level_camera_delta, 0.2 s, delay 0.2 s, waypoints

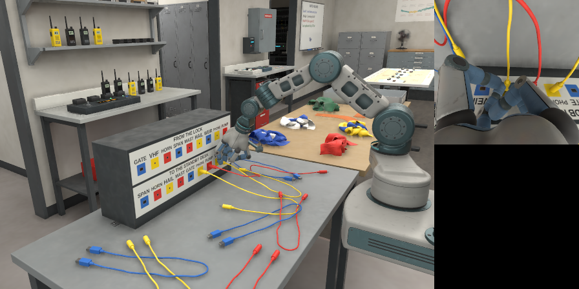R 23 492 1265, -38 90 23, -91 -32 -28, 24, tips 0 -25 127, -23 0 99, 0 19 156, -15 0 155. Base. Camera 571, -1 31 95, 100 2 0

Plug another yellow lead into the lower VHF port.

R492500505500500501485i500500500m500480489r516500491 B500500500
